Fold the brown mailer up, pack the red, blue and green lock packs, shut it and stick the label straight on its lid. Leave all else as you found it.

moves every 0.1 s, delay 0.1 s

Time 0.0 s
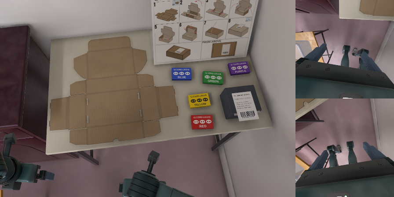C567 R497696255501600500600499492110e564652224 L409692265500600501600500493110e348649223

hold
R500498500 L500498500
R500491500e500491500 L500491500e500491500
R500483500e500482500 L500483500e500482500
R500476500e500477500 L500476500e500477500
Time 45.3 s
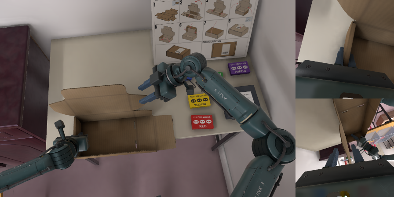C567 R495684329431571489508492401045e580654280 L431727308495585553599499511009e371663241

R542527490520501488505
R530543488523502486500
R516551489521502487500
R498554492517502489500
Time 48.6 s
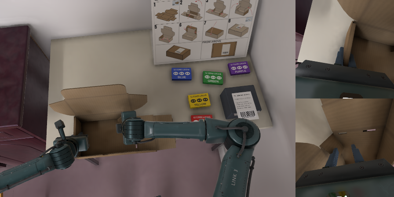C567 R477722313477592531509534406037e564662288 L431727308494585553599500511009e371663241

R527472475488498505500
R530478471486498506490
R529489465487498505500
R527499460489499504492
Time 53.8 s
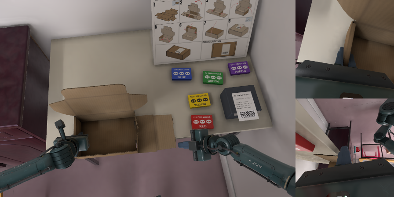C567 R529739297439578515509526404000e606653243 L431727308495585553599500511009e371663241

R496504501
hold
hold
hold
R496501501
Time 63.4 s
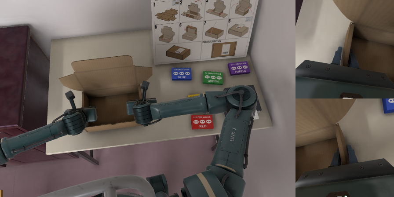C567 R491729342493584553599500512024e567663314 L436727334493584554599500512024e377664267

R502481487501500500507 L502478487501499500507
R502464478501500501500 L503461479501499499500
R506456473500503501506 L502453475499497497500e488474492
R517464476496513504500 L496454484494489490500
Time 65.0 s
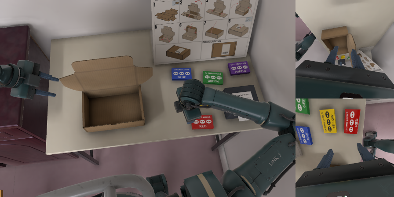C567 R536709323505600506523505403076e600654290 L420679337554583515510476597041e368654259

R543517494496515504500 L529501532476485480500
R536518496498507501500 L539518524483491488500e534506530
R525514498 L539530512492496495500
R512508498 L530531503
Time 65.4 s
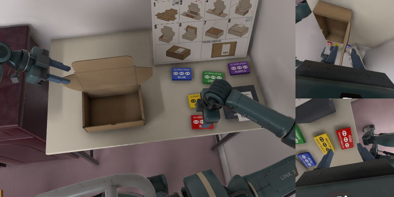C567 R552715320500600500502500400076e609652274 L433682348570571504489505599041e381655272

L521524501501500500480
L512511500502500501500
L504504498503500501466
L500501497504500501500
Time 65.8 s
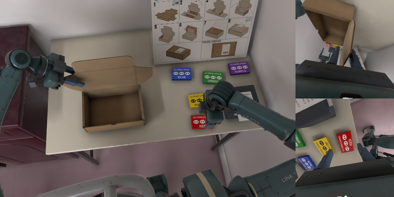C567 R554716320500600500503500400076e610652271 L441690348571571505489504599027e383660273

L499500497504500500477
hold
hold
hold
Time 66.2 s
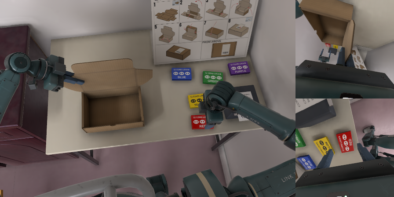C567 R554716320500600500503500400076e610652271 L440690347570571508489500599003e381661271

L501500500
L500502500
L500505500
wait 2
R500511499500500500497
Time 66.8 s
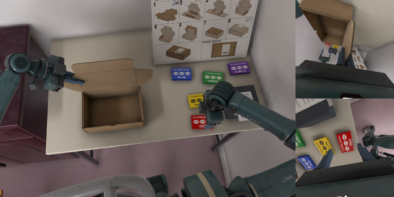C567 R554716320500600500503500400076e610652271 L441690347570571508489500599003e381661271

R501522497
R501530497500500500496
R501531499500500500496
R500526500
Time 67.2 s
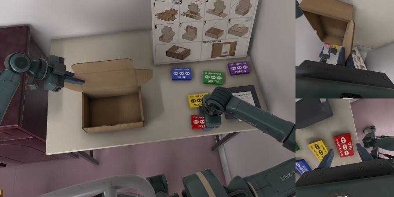C567 R554726319500600500503500400069e610652272 L441690347570571508489500599003e381661271

R500519500500500500497
R500510500
R500504501
hold
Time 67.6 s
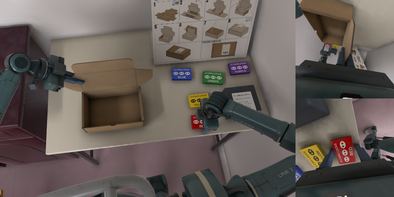C567 R554732319500600500503500400066e609654273 L441690347570571508489500599003e381661271

R499500500500500500496
hold
R500500500500500500496
hold
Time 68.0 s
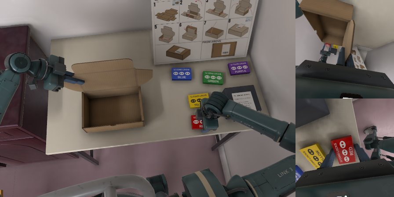C567 R554732319500600500503500400058e609654274 L441690347570571508489500599003e381661271

R500500501500500500496
hold
R500500501500500500496
hold
R500500500
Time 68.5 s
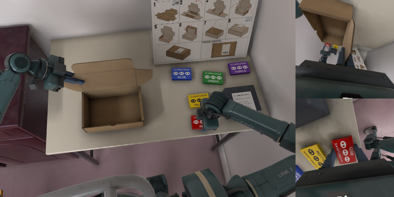C567 R554732319500600500503500400055e609654273 L441690347570571508489500599003e381661271

hold
R500500500500500500506
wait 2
R500486500
R499469500
R498452500500498500500
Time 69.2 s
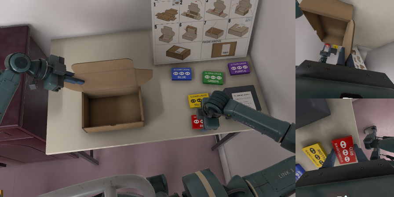C567 R554729319500600500503500400054e609653273 L441690347570571508489500599003e381661271

R494445502499493500500
R481455506499481500500
R467473511499468500500
R460487514500461500500
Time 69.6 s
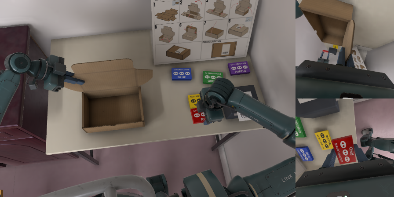C567 R549709320500600500521500402054e609651273 L441690347570571508489500599003e381661271

R459494514500460500500e477504541
R459497514501460500500e473502540
R458498514500459500500e472502538
R455498513500459500500
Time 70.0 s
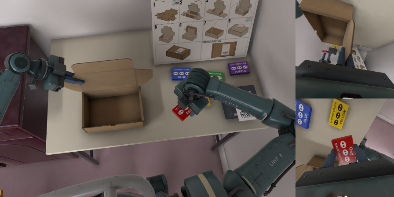C567 R532707326500600500571500430054e600653290 L441690347570571508489500599003e381661271

R450498512500461500500
R442498509501467500500
R436498505500473501500
R432499500500479501500
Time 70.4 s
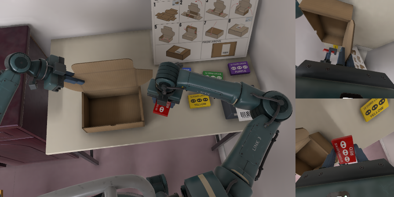C567 R510706330501600500597499476054e584655306 L441690347570571508489500599003e381661271

R431500498500483501500e439499529
R431501497500485500500
R433503497500486500500
R442518498500488501500
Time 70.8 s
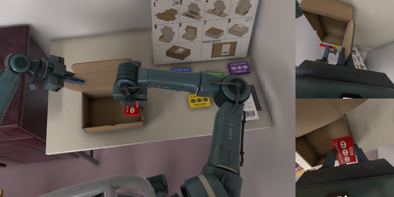C567 R481706330501600499600499501054e558655319 L441690347570571508489500599003e381661271

R455534500500491501500
R475549501
R491553502
R500545502
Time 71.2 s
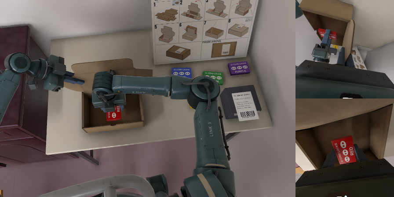C567 R465721329501600500599499512054e540661321 L441690347570570508489500599003e381661271

R501530501
R501515501
hold
hold
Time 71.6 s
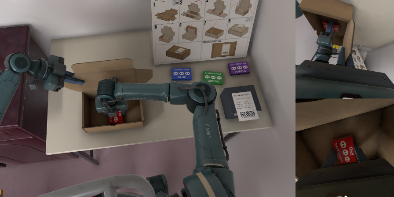C567 R466731330500600500599500511054e539668320 L441690347570571508489500599003e381661271

R500500500
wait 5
R500500500500500500520
hold
hold
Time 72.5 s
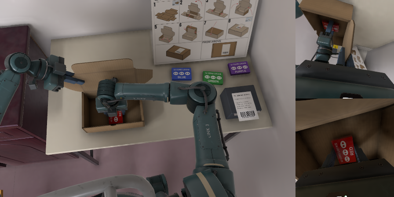C567 R466731329500600500599500511059e539668320 L441690347570571508489500599003e381661271

hold
hold
hold
R500493500
R500480499
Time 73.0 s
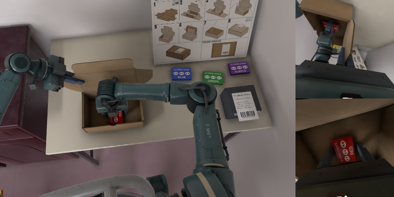C567 R466731329500600500599500511074e540668320 L441690347570571508489500599003e381661271

R500464499
R501450499
R513449499500502500500
R533458500500506500500
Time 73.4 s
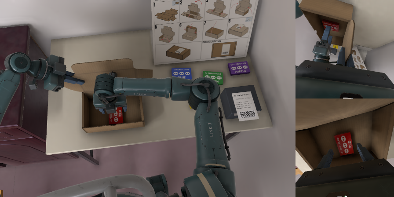C567 R466718329500600500599500511074e540661321 L441690347570571508489500599003e381661271

R552475502500509500500
R563490504500511500500
R567499504500513499500
R568502504499513499500
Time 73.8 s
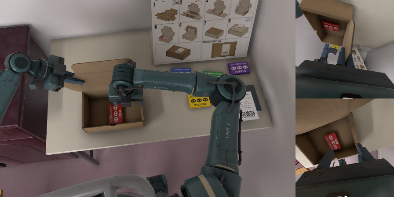C567 R485705330499600501600501500074e559656318 L441690347570571508489500599003e381661271

R566502508499516500500
R563503514500522500500
R549503522500529499500
R529503530499535499500e511496492
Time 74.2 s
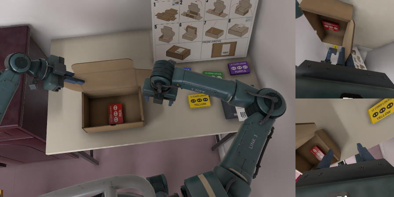C567 R512706333499600501597501475074e583656307 L441690347570571508489500599003e381661271

R514502536499538500500
R508502538500538500500
R506503538500538500503
R506503538500539500500
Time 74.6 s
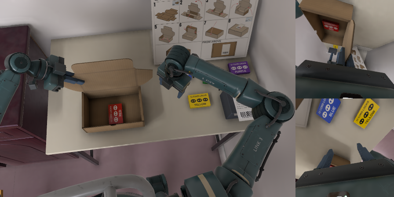C567 R521707346500600500571500430074e584655306 L441690347570571508489500599003e381661271

R507503538500539500500
R508504539500538500500
R513509538500533500500
R523517535500523500500
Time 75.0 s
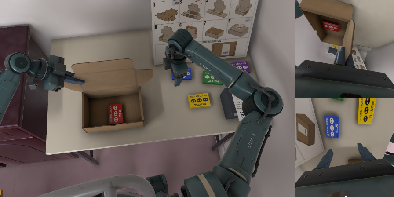C567 R524708362500600500522500403077e578656310 L441690347570571508489500599003e381661271

R527521529500513500500
R523519520
R514512511501501500500
R507506504
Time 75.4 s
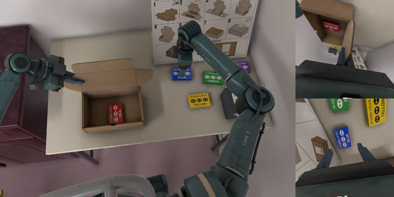C567 R534715374500600499499499400077e574658312 L441690347570571508489500599003e381661271

hold
hold
hold
R501511499500500500496
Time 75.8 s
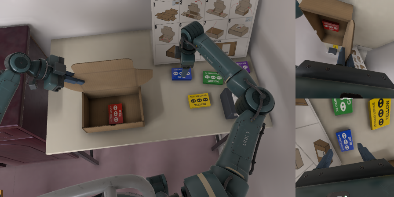C567 R536716375500600500499500400077e575659311 L441690347570571508489500599003e381661271

R502522498
R502530497
R501531499500499500496
R500527500
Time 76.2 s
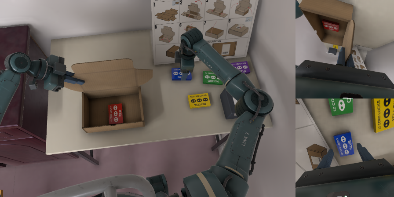C567 R536725374500600500499500400070e575662311 L441690347570571508489500599003e381661271

R500520500500500500496
R500510500
hold
hold
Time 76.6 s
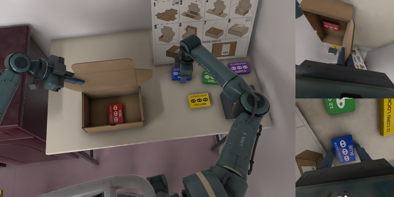C567 R537732374500600500500500400065e574665311 L441690347570571508489500599003e381661271

R500500500500500500496
hold
R500501501500500500496
hold
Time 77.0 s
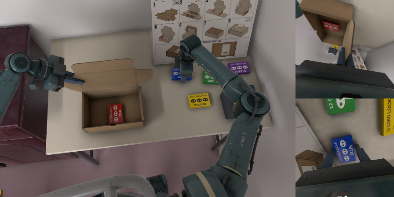C567 R537732374500600500500500400058e575665311 L441690347570571508489500599003e381661271

R499501500500500500496
R500500500
R500500500500500500496
hold
hold
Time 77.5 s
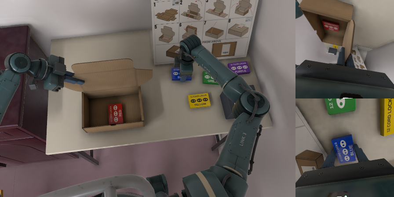C567 R537732374500600500500500400055e575665311 L441690347570571508489500599003e381661271

hold
R500486501500500500506
R500470500
R498453498500498500500
R497447493500494500500
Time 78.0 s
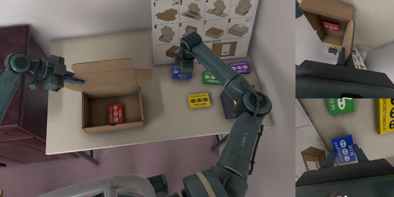C567 R537726374500600501500501400054e576663310 L441690347570571508489500599003e381661271

R491455480500482500500
R485471465500470499500e516487491
R480486457500462499500e516491490
R480495455500460499500
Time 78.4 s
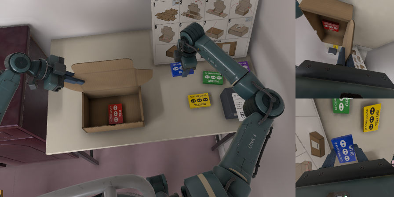C567 R533708366500600501524501403054e581656308 L441690347570571508489500599003e381661271

R479499454499460500500
R479499454499460500500
R478499455499460500500
R474499456500460499500
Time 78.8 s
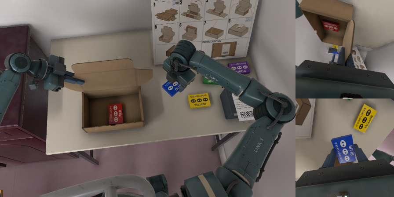C567 R524706347500600501573501431054e586655304 L441690347570571508489500599003e381662271

R461499464500464499500
R446500473499469500500
R436500485499476500500
R433500493499482500500e445499529
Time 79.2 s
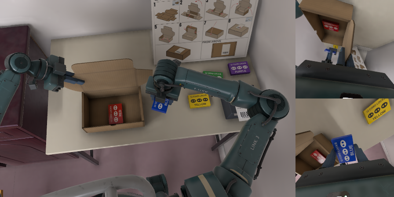C567 R509706332500600501597500477054e580656309 L441690347570571508489500599003e381662271

R432500497500485500500
R433502497500486501500
R437512497500487501500
R446524499500489501500
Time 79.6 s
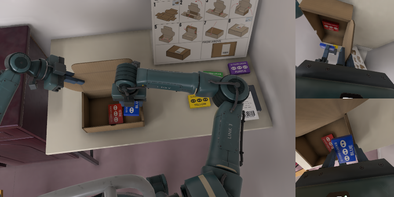C567 R481706329501600500600499501054e554656320 L441690347570571508489500599003e381661271

R466539501500493501500
R487547502
R498542503
R501529502
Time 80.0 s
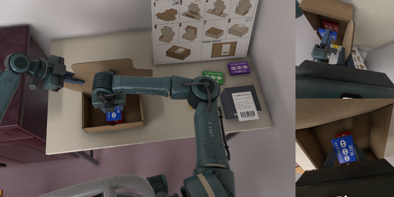C567 R465720329500600500599500512054e540662321 L441690347570570508489500599003e381661271

R501515501
hold
hold
hold
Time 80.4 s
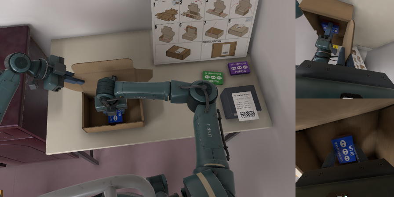C567 R466728329500600500599500512054e540666320 L441690347570571508489500599003e381661271

R500500501500500500520
hold
hold
hold
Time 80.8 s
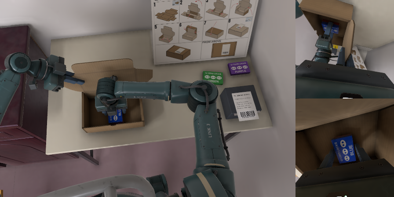C567 R466728330500600500599500512068e540666320 L441690347570571508489500599003e381661271

R500498500
R500486499
R500472499
R503456499500501500500
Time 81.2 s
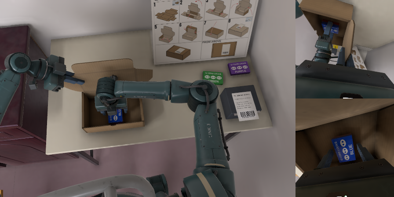C567 R466725329500600500599500512074e540665320 L441690347570571508489500599003e381661271

R511448499500502499500
R533460500500506499500
R555479502500510500500
R567494504500513500500
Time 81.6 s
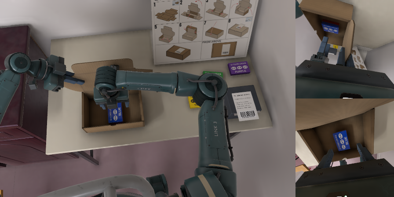C567 R471707329500600501600500508074e546656321 L441690347571570508489500599003e381661271

R569499504500514500500
R569502504499514499500
R570502506499515499500
R567502512499522499500
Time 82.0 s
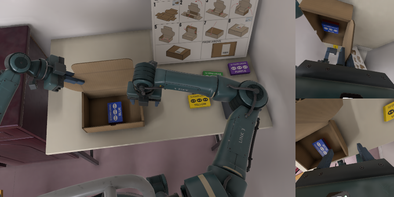C567 R500705330500600501599500489074e573656313 L441690347570571508489500599003e381661271

R562502520500529500500e541494469
R553503527500535500500
R544503532500538500500
R539503534499539500500
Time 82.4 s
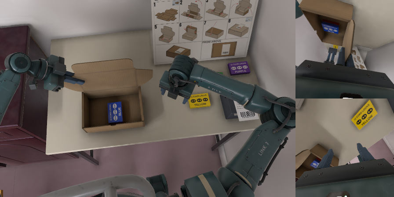C567 R526706338500600501587501451074e591654300 L441690347570571508489500599003e381661271

R538502534499539500503
R538502534500539500500
R538503534500539499500
R539504534500539500500
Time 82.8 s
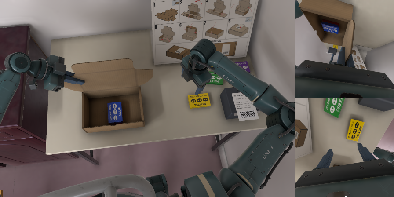C567 R542707352500600500547500412077e594655297 L441690347570571508489500599003e381661271

R540506534500538500500
R542512530500529500500
R541519525500517500500
R534520517501507499500
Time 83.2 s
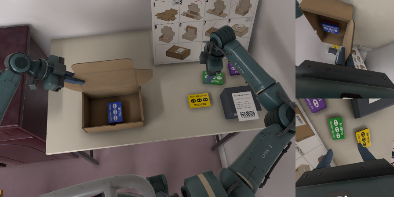C567 R559710365500600499497499400077e592655298 L441690347570571508489500599003e381661271

R524516511501502499500
R512508505
R503503502
hold
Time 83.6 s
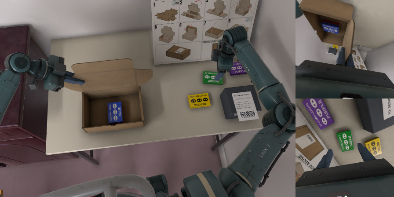C567 R570716370500600500490500401077e592657299 L441690347570571508489500599003e381661271

hold
hold
R501512498500500500496
R502523496
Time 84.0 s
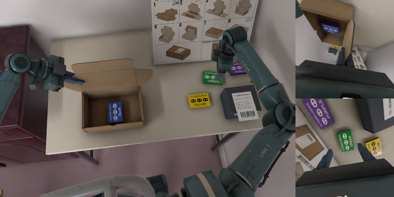C567 R570716370500600500490500400077e592657299 L441690347570571508489500599003e381661271

R502531497
R501532498500500501496e499504501
R500528499e498506501
R501520500500500500496e498505501
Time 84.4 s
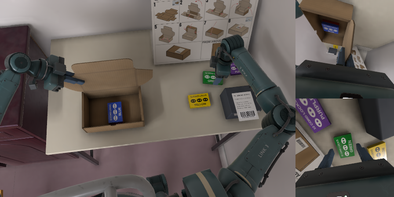C567 R571727369500600500490500400069e592660298 L441690347570571508489500599003e381661271

R500512500
hold
R499500501
R499500501500500500496
